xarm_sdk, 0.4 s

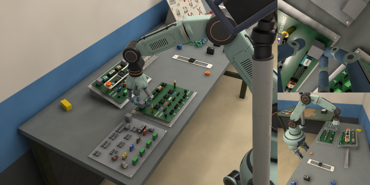R 459 255 45, 0 -2 -100, 95 32 0, 25, tips 0 -45 145, 7 4 146, -7 4 146. Base. Camera -335 869 820, 64 -50 -59, -64 -76 -6
arm.set_servo_cartesian([459.4, 255.2, 44.9, -179.8, 1.3, 108.8])
arm.set_gripper_position(147)
arm.move_thumb(0.0, -45.3, 145.4)
arm.move_index(7.1, 3.7, 146.4)
arm.move_middle(-6.6, 3.5, 146.1)
base.move(0.0, 0.0, 0.0)

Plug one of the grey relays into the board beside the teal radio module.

arm.set_servo_cartesian([459.7, 255.7, 49.8, -179.8, 1.3, 108.8])
arm.set_gripper_position(119)
arm.move_thumb(0.0, -42.0, 146.2)
arm.move_index(5.3, 2.7, 145.3)
arm.move_middle(-5.0, 3.4, 145.6)
base.move(0.0, -0.1, 0.0)
